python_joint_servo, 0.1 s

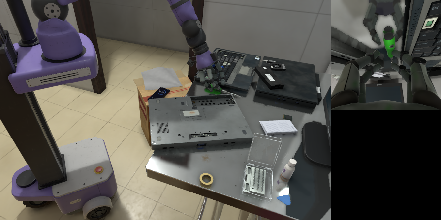R joints -3 58 -27 101 -47 3 8, 602 -262 745, 28 -47 -84, 86 52 0, 26, tips 18 -21 147, 18 21 146, -18 21 147, -18 -21 146. Torso joints 504. Camera 86 -946 1311, 30 71 -64, 92 -39 -1
arm.servo_j([-0.051, 1.014, -0.477, 1.768, -0.823, 0.050, 0.137])
arm.gripper.move(0.026)
arm.move_thumb(0.018, -0.021, 0.147)
arm.move_index(0.018, 0.021, 0.146)
arm.move_middle(-0.018, 0.021, 0.147)
arm.move_ring(-0.018, -0.021, 0.146)
torso.move(0.504)

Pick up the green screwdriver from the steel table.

arm.servo_j([-0.064, 1.026, -0.502, 1.783, -0.819, 0.022, 0.144])
arm.gripper.move(0.025)
arm.move_index(0.018, 0.021, 0.147)
arm.move_middle(-0.018, 0.021, 0.146)
